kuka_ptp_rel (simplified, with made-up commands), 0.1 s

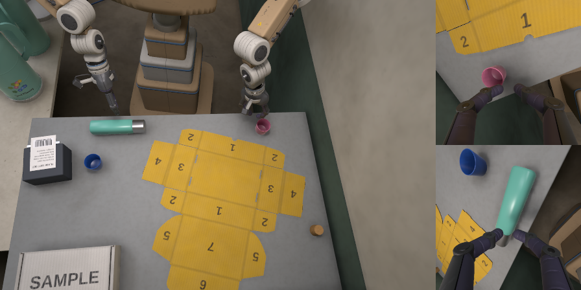R joints 115 10 -126 93 -44 -1 -31, 515 -95 101, 39 18 -90, -82 -38 -43, 15, tips 0 -16 146, 0 15 146. L joints 118 29 -135 83 -68 14 -150, 476 386 98, 8 21 -97, -33 -92 -22, 16, tips 0 17 146, 0 -16 146. Torso joints 438. Base. Camera 938 200 960, -36 7 -93, -7 99 10

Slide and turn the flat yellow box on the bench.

R: PTP_REL {A1 0.04, A2 0.04, A3 0.01, A4 0.12, A5 -0.02, A6 -0.06, A7 0.05}
L: PTP_REL {A1 0.06, A2 0.05, A3 0.02, A4 0.14, A5 -0.02, A6 -0.05, A7 0.07}
L: GRIP(16.0)
SET_base({forward 18.5, left 3.6, turn_left 0.84})
